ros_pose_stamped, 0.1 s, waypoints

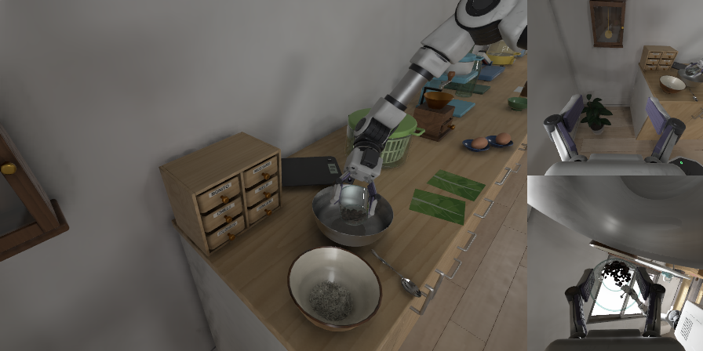R 515 -387 128, 35 84 -41, -91 21 -35, 67. L 596 339 334, 66 -71 -24, -73 -68 0, 96. Camera 665 86 535, 7 -82 -56, -100 -5 -6
right_pose: {position: {x: 0.5146, y: -0.3873, z: 0.1278}, orientation: {x: -0.591, y: 0.594, z: 0.208, w: 0.504}}
right_gripper: {position: 0.0671}
left_pose: {position: {x: 0.5964, y: 0.3391, z: 0.3338}, orientation: {x: 0.722, y: -0.314, z: 0.566, w: 0.244}}
left_gripper: {position: 0.0960}

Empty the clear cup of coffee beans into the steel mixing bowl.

right_pose: {position: {x: 0.5156, y: -0.3895, z: 0.1304}, orientation: {x: -0.557, y: 0.589, z: 0.220, w: 0.543}}
right_gripper: {position: 0.0574}
left_pose: {position: {x: 0.5964, y: 0.3397, z: 0.3336}, orientation: {x: 0.722, y: -0.314, z: 0.567, w: 0.244}}
